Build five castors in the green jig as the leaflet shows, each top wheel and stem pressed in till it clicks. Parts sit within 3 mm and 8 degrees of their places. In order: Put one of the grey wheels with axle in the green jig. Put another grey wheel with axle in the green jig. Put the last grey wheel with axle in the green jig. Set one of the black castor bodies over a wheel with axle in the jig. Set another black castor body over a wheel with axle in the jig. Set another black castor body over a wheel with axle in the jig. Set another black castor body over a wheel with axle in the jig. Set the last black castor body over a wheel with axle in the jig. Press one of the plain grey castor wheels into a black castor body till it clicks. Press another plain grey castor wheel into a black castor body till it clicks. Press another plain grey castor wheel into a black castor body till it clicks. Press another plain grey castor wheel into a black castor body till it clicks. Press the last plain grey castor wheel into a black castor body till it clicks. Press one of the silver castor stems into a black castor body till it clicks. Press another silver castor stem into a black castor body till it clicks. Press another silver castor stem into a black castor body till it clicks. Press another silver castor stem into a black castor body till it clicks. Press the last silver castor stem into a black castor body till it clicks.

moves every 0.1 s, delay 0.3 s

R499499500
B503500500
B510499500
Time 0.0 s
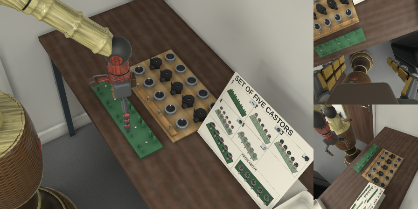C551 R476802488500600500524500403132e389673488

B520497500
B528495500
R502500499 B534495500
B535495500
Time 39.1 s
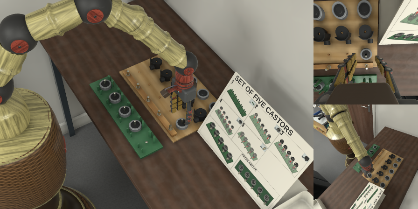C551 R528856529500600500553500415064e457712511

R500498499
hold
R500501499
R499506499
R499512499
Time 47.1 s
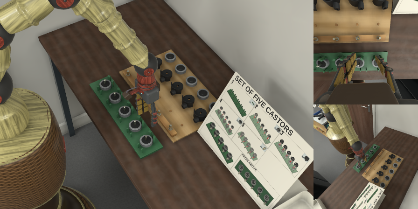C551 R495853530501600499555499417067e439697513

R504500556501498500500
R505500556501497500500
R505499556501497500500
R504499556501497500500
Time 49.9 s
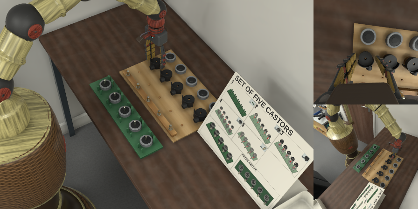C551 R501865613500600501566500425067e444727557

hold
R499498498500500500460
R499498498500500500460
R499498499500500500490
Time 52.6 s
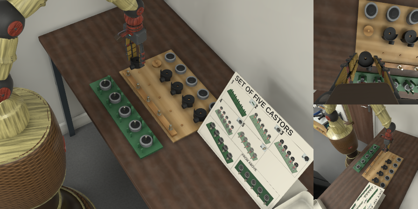C551 R476851597501600501566500425054e426702545

R455497472
R464501477
R474505483
R486508491
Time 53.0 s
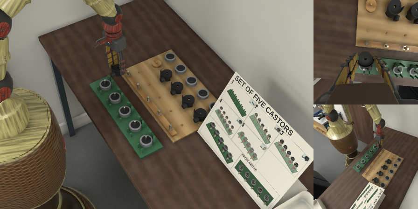C551 R459850587502600501565499424054e418695541

R494510496
R498508498
hold
R499499499
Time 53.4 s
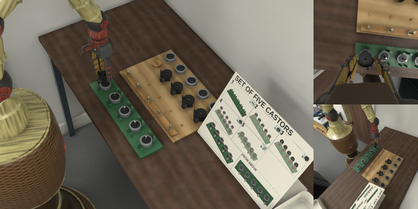C551 R448853579501600500565499424054e414694539

hold
hold
R500498499
hold
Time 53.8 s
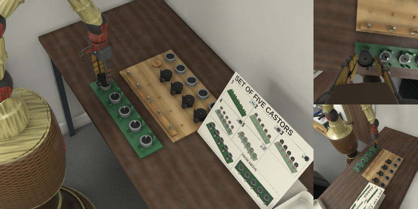C551 R448855579501600500565499424054e414695540

R500499499500500501500
R500501499
R500504499500500501500
R500507498
R499509498
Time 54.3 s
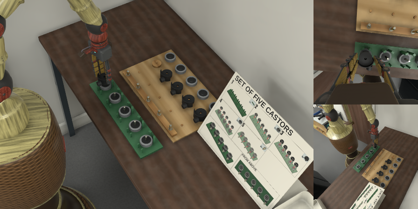C551 R448855579500600500565500424054e415695540

R499512499
R499511499
R499509499
R499505498
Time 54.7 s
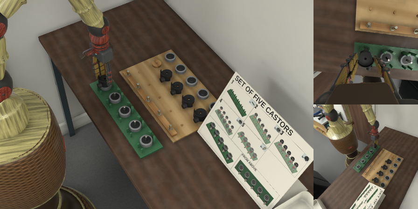C551 R448858579499600500565500424054e417697541

hold
hold
hold
R499499499500500500510
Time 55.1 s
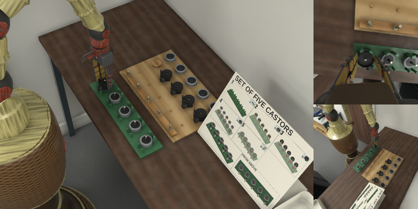C551 R448863579500600500565500424054e418700543

hold
hold
hold
hold
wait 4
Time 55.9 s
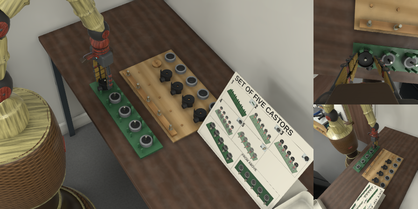C551 R448863579500600500565500424054e418700543

hold
hold
hold
R500492499
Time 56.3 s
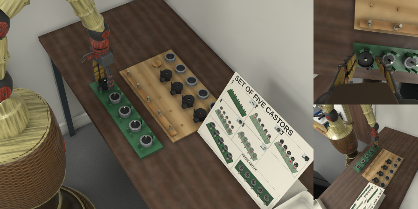C551 R448863579499600500565500424064e418700543

R501486500500500500503
R507476501
R516472502
R534478507
R549489511
R557498512500500500500
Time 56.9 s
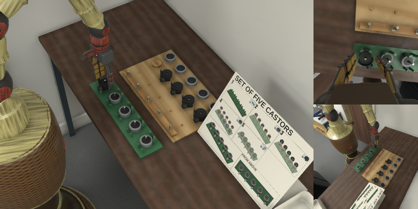C551 R449858579500600500565500424064e417697541

R558499513
R556499512
R556499511
R556499511
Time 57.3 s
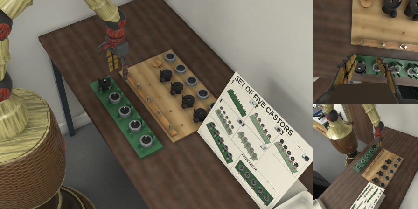C551 R469853584499600500565501424067e427700541

R556499511
R553498512501500498500
R549499510
R537503507
